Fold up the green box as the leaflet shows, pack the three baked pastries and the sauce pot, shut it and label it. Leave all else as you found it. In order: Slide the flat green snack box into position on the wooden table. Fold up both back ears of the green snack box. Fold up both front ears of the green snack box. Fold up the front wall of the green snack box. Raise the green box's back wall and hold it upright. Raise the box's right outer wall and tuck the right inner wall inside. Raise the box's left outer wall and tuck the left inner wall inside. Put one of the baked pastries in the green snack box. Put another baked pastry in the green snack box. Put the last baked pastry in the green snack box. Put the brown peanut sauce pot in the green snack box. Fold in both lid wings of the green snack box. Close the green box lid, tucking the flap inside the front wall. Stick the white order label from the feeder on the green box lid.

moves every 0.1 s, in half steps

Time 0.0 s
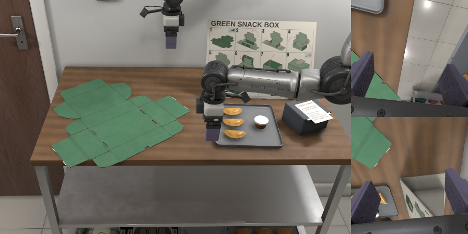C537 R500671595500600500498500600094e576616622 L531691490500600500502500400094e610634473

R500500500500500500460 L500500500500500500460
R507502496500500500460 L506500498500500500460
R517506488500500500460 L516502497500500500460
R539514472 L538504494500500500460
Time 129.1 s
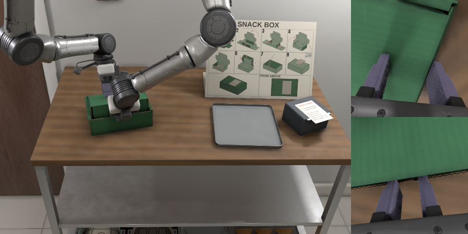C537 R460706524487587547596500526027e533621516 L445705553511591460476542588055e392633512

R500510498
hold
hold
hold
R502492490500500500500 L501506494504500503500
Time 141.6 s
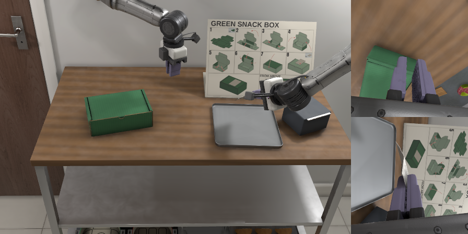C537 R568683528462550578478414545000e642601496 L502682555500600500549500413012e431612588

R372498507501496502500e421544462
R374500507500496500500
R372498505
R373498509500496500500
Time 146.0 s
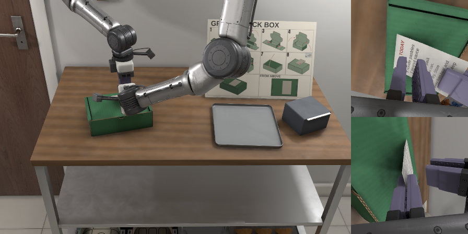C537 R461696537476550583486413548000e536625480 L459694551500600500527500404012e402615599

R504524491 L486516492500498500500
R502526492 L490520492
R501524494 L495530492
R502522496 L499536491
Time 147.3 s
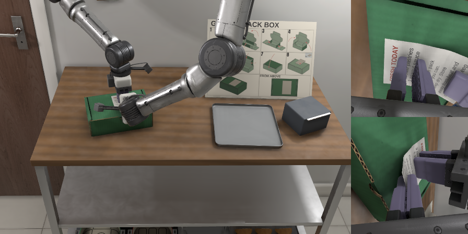C537 R462703535476550583486414549000e534627485 L458706548500600499527499404012e403619594

hold
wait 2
R500498500501500502513
hold
hold
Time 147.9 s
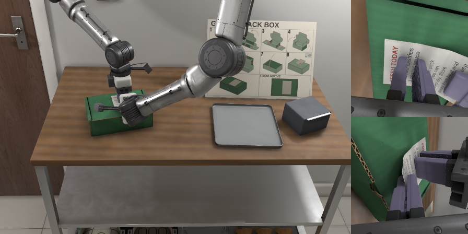C537 R462703535476551583486414549000e534627485 L458706548500600499527499404012e403619594

hold
R501500497500500500500
hold
R502500499
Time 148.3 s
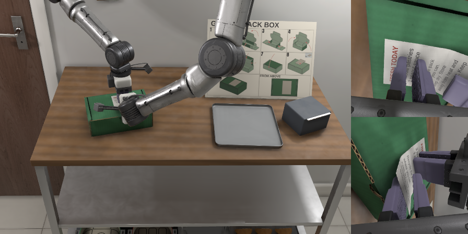C537 R462703535476550583486414549014e534627485 L458706548500600500527500404012e404619594

hold
hold
R504494491
R506486480
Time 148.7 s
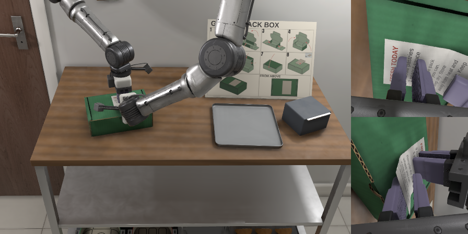C537 R462703535476550583486414549014e534626484 L458706548500600500527500404012e404619594

R508480471
R509476466
R515462453 L500506500500500500500
R518450442 L500504500
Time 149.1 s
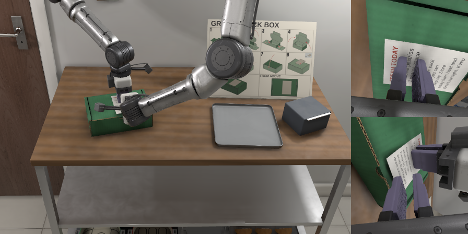C537 R464697527476551583487414549014e539623477 L458706548500600500527500404012e404619594

R519444436 L500498500
R516446440 L500490500e485500491
R515454448 L503478493e477500482
R510464460 L504472481e484502482
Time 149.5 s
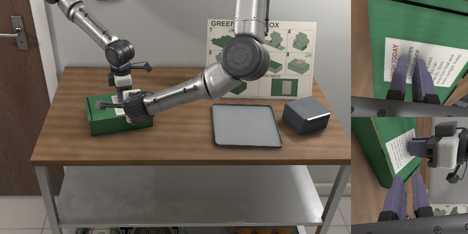C537 R467687516476551583486414549014e546617467 L458705548500600500527500404012e401619592

R507476474 L510480470
R505486485 L511492462
R502494492 L509508466
L507518477
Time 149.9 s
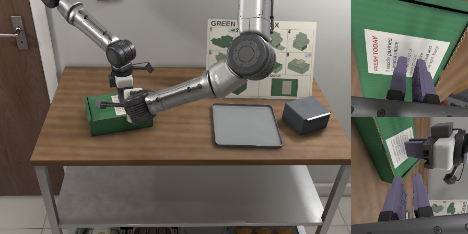C537 R469682510477551583486414549014e548614464 L460702541500600500527500404012e402622588

L504524491
L501524494
L499518498
L500512500
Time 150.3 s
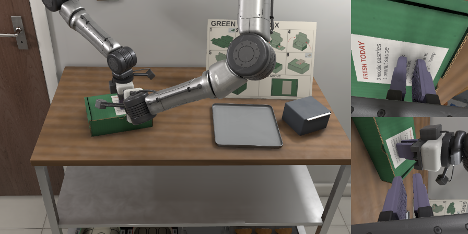C537 R469682510477550583486414549014e548614464 L461707539500600500527500404012e404624586

hold
hold
hold
R500498500500500500540 L501496502500500500540
R500498500500500500540 L501482502500500500540
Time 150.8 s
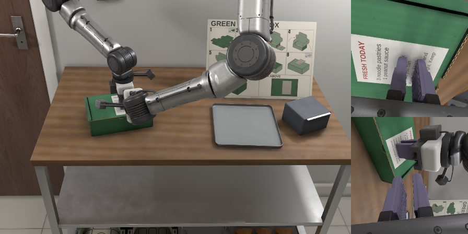C537 R469682510476550583486414549014e548615464 L461706539500600500527500404012e404624586

R500500500500500500540 L505462504500500500540
R500500500500500500540 L510446508500500500540
R500500500502500499540 L523434514500500500540
R500500500500500500534 L532430520500500500532
